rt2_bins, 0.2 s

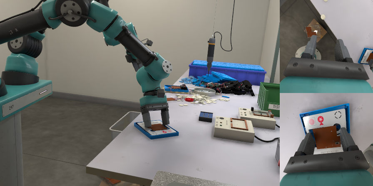R 749 -179 33, 25 -38 -89, -84 -54 0, 67. L 639 166 183, 36 24 -90, 55 -83 0, 48. Camera 787 -1187 384, -11 97 -23, 99 12 6

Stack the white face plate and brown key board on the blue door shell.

0 128 128 128 128 128 128 89 128 128 128 128 128 128 124
